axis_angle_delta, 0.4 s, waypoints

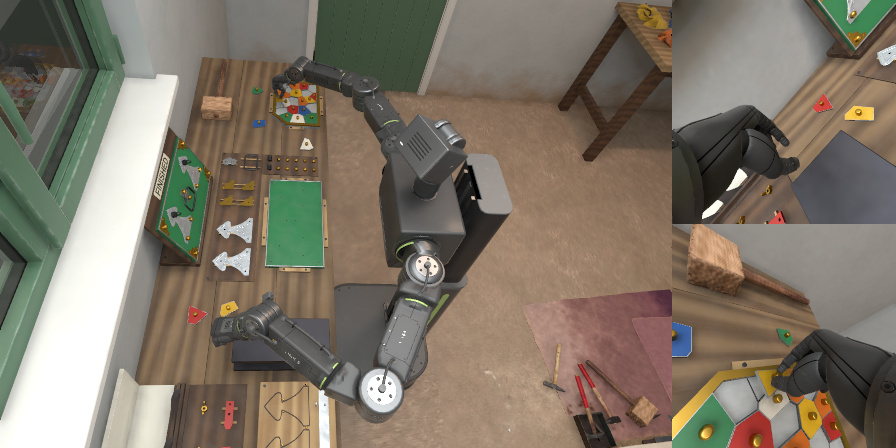R 449 -750 60, 0 0 -100, 73 -68 0, 0, tips 13 31 105, 13 50 106, 6 37 55, -8 33 50, -18 33 45. L 538 294 141, 0 0 -100, -98 18 0, 10, tips 13 -24 105, 13 -56 105, 5 -36 62, -8 -34 56, -18 -33 50. Base. Camera 406 711 1251, -11 -57 -81, -99 4 11

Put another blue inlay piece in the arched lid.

right position: 0.0 0.0 -1.7; rotation: 0.29 0.50 -0.81 0.2; gripper: 0.0; thumb: 0.1 0.8 -0.2; index: 0.1 -0.8 -0.2; middle: 0.0 0.0 0.0; ring: 0.0 0.0 0.0; little: 0.0 0.0 0.0
left gripper: 1.0; thumb: 0.0 0.0 0.0; index: 0.0 0.0 0.0; middle: 0.0 0.0 0.0; ring: 0.0 0.0 0.0; little: 0.0 0.0 0.0
